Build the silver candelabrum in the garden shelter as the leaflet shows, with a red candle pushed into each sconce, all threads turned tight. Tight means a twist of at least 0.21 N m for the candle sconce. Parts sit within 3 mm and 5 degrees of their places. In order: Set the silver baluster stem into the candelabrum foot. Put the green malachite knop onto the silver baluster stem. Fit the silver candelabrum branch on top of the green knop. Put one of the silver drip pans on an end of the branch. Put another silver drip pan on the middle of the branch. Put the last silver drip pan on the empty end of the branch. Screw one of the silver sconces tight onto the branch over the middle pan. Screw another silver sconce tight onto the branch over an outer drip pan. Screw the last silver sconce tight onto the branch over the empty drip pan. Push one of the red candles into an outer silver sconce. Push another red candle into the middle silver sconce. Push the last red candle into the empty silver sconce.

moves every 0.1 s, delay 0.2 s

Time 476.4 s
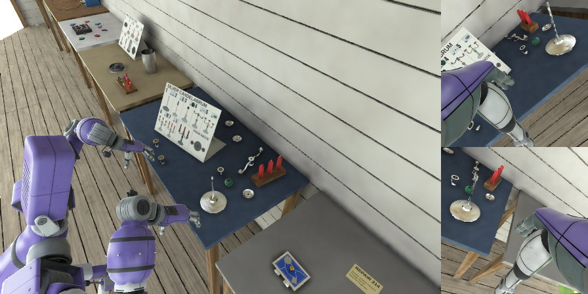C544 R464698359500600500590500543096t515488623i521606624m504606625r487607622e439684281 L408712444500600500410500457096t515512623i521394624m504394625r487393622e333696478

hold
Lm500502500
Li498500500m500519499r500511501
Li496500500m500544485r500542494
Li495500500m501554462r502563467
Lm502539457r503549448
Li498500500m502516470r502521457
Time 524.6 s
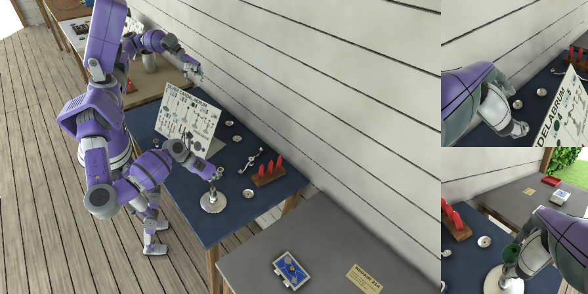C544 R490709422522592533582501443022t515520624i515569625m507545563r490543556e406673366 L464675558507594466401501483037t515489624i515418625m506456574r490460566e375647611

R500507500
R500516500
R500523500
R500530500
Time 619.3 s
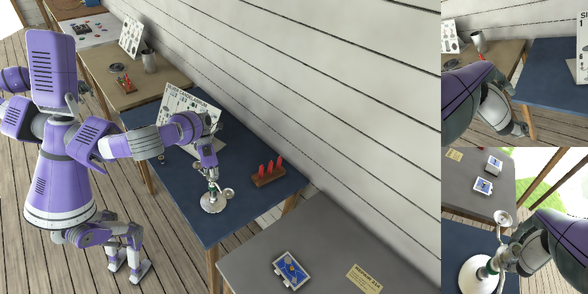C544 R490706422501600500515500401022t514527624i523565625m507565625r490543556e444631392 L318695548533594489465501406037t515489624i515418625m506456574r490460566e227652492

Rt504518495i499493498m499493498
Rt503517495i499493498
Rt501508498i499497499m500497499
R500500500500498500500t499500500i500499500m501500500
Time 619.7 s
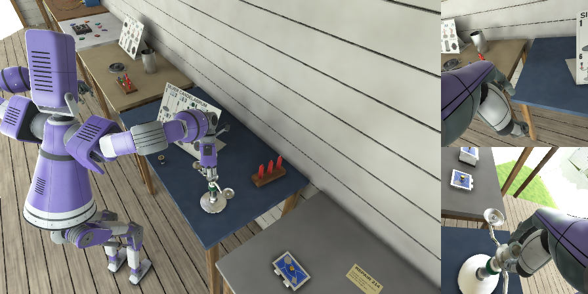C544 R490706422500600500501500400023t515527624i524565625m506565625r490543556e445631394 L318695547533594489465501406037t515489624i515418625m506456574r490460566e227652492

R500500500500483500500t499499500i500501500m501501500
R500500500500462500500t499499500i500501500m500502500
R500500500500451500500t500498500i500502500
R499499500500448500500t500497500i500503500m500503500
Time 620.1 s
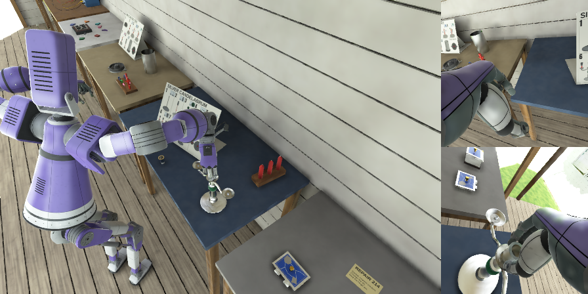C544 R490706422500600500512500401026t515526624i524566625m507567625r490543556e444630393 L318695548533594489465501406037t515489624i515418625m506456574r490460566e227652492

R499499500500448500500t500492500i500508500m500507500r500498504
R500500500500447500500t500494500r500497506
R500500499500448500500r500498507e465513460
R500499499501448500500t501499500r500500506e468529455
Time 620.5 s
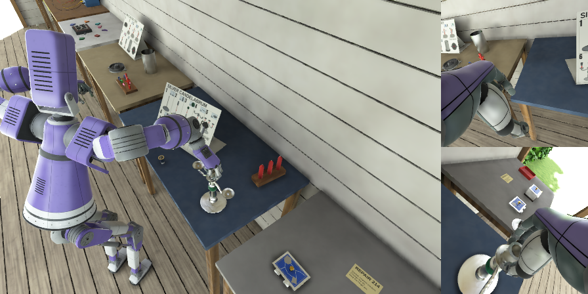C544 R490706422500600500577500437034t514522624i524570625m506571625r490542557e432625382 L318695548533594489465501406037t515489624i515418625m506456574r490460566e227652492

R500499500501451500500m500501500r500500504e473528464
R500500500500457500500
R500500500500461500500e487517485
R501499499500461500500e494538479
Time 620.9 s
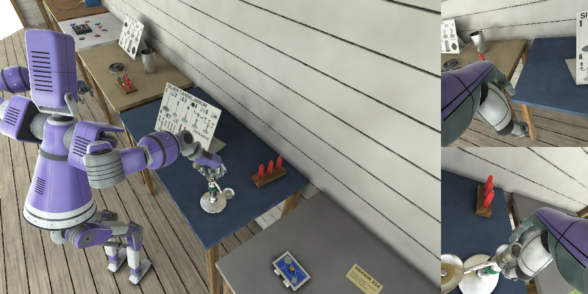C544 R489706422499600500600501509042t515518624i524575625m506575625r490540565e419634365 L318695547533594489465501406037t515489624i515418625m506456574r490460566e227652492

R501499498500461500500e502551479
R501500499500460500500
R501501500500456500500
R500501501500452500500
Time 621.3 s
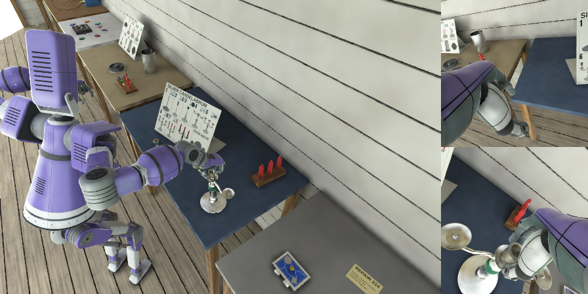C544 R489706422500600500579501562042t515518624i524575625m506576625r490540566e416648358 L317695547533594489465501406037t515489624i515418625m506456574r490460566e227652492

R500500501500449500500
R500500500499447500500
R500500500499446500500
R500500500499447500500
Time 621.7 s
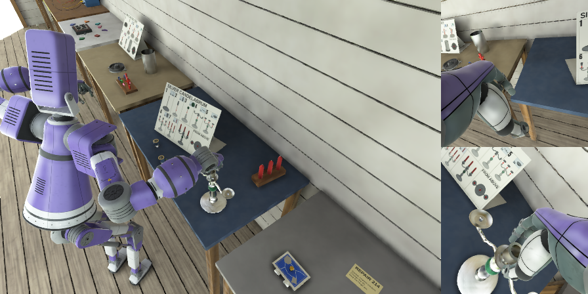C544 R490706422500600500521500598042t515518624i524575625m506576625r490540566e426663359 L318695547533594489465501406037t515489624i515418625m506456574r490460566e227652492

R500501500499448500500
R500501499499450500500
R500501499498461500500
R500501499498473500500
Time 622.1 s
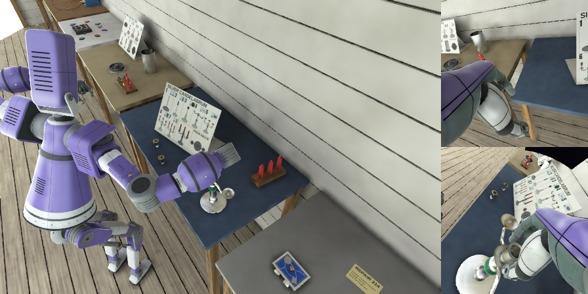C544 R490706423500600501446499584042t515518624i524575625m506576625r490540566e442667371 L318695547533594489465501406037t515489624i515418625m506456574r490460566e227652492

R500500499498479500500
R500500500499481500500
R500501500499481500500e506489511
R500501500499487500500
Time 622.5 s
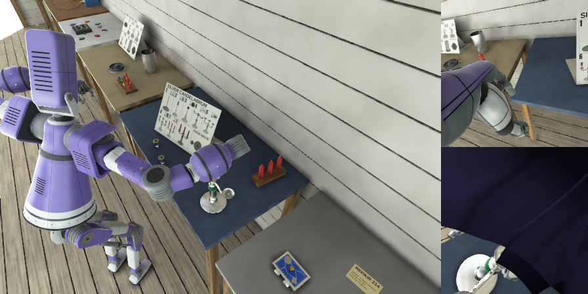C544 R490706422500600501414500550042t515518624i524575625m506576625r490540566e450667380 L318695547533594489465501406037t515489624i515418625m506456574r490460566e227652492

hold
hold
hold
Rt500502500i500498500m500498500
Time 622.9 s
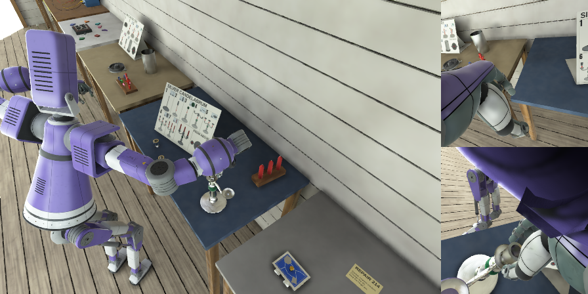C544 R490706423500600500406500533042t515518624i524575625m506576625r490540566e452664384 L318695548533594489465501406037t515489624i515418625m506456574r490460566e228652492

R500500500500501500500t500507500i500493500m500493500
Rt500512500i500488500m500488500
R500500500500502500500t500511500i500489500m500489500
R500500500500504500500t500503499i499498499m500498499
R500500500500509500500t501512496i499496498m500496497r500500498
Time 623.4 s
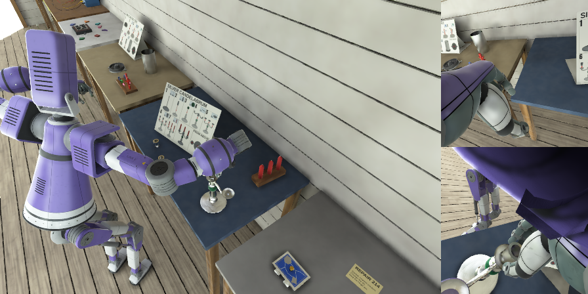C544 R490706422500600500406500534029t515524624i524568625m506569626r490540566e452664384 L318695548533594489465501406037t515489624i515418625m506456574r490460566e227652492

R500500500500526500500t502523492i498491496m499491495r500500497
R500500500500543500500t503526491i498488496m499489495r500500497
R499499500500552500500t503526491i498487496m499488496r500500497
R499499500500554499500r500500497
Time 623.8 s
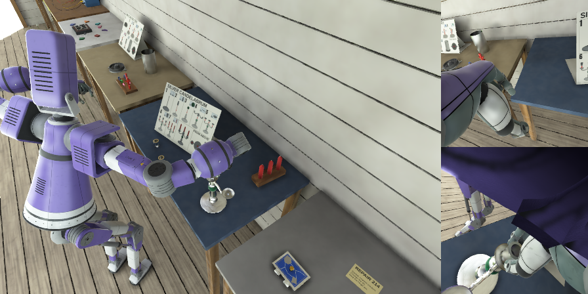C544 R490706422500600500415500552023t515527624i524566625m506566624r490540564e449663380 L318695548533594489465501406037t515489624i515418625m506456574r490460566e228652492

R500499500501555499500r500500497
R500499500501554500500t504526491r500500497
R500499500501554500500e460472480
R500499500501552499500r500501498
